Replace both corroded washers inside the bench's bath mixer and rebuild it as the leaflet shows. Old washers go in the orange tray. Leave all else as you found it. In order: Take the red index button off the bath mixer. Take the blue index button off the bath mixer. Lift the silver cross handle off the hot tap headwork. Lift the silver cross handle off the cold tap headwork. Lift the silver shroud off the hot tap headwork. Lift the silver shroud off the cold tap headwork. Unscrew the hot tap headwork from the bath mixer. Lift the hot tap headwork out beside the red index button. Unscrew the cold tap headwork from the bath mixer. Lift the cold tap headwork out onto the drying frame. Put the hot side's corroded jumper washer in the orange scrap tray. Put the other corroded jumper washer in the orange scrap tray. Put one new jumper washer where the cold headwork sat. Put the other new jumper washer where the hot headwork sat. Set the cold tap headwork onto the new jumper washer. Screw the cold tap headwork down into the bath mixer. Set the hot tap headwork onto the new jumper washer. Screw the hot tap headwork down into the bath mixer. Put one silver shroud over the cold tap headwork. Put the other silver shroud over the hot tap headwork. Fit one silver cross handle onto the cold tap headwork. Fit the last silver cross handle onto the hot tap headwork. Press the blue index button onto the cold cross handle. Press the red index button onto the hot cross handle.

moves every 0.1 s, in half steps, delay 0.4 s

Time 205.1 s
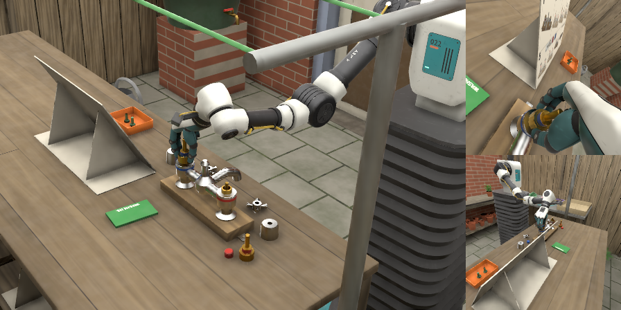C530 R473703598499600499447500585029t514524624i524569625m506568625r490542556l478542551e556668613

hold
R502498498500482500500t500499500r500500502l501499503
R502498498500460500500r500501505
R504500500498434500500m500501500r500499505l501499506
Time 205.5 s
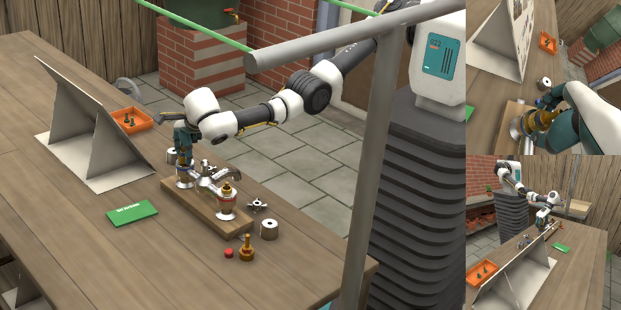C530 R473703599500600500466500594037t515520624i524573625m506572625r490541556l478541551e553661610

R504498502498418500500
R504498502500404500500r500498504
R504498500500396500500l500500502
R502498500500390500500r500500502l500500502
